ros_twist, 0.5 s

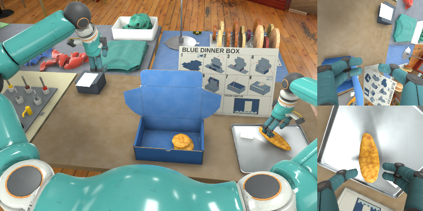R 532 -442 48, -1 2 -100, -58 81 2, 50, tips 0 -34 131, 12 33 132, -12 33 132. L 573 210 340, 45 -3 -89, 89 -3 45, 32, tips 0 25 129, 12 -24 131, -12 -24 130. Base. Camera -196 -77 805, 75 10 -65, 9 -99 -5

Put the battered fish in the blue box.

right_twist: {linear: {x: -0.002, y: -0.005, z: -0.077}, angular: {x: 0.00, y: 0.00, z: 0.03}}
right_gripper: {position: 0.050}
right_thumb: {thumb_x: 0.000, thumb_y: 0.000, thumb_z: 0.000}
right_index: {index_x: 0.000, index_y: 0.000, index_z: 0.000}
right_middle: {middle_x: 0.000, middle_y: 0.000, middle_z: 0.000}
left_twist: {linear: {x: 0.000, y: 0.000, z: 0.000}, angular: {x: 0.00, y: 0.00, z: 0.00}}
left_gripper: {position: 0.032}
left_thumb: {thumb_x: 0.000, thumb_y: 0.000, thumb_z: 0.000}
left_index: {index_x: 0.000, index_y: 0.000, index_z: 0.000}
left_middle: {middle_x: 0.000, middle_y: 0.000, middle_z: 0.000}
cmd_vel: {linear: {x: 0.000, y: 0.000}, angular: {z: 0.000}}
